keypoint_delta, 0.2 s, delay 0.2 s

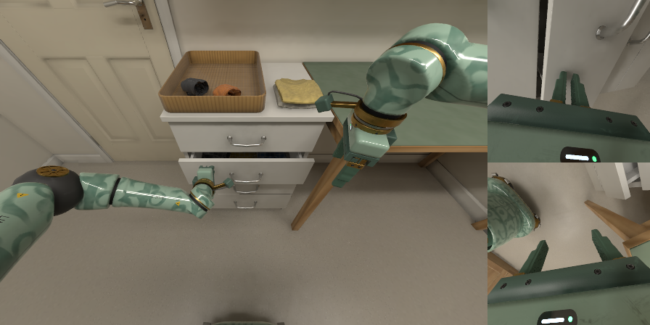R 220 294 233, -1 100 0, 35 1 94, 80. L -130 526 398, 0 45 89, 0 89 -45, 10. Base. Head 0 50. Camera 1109, 0 77 64, 100 0 0

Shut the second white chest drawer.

R500501501501499499501500499 L501499515500500502500491504
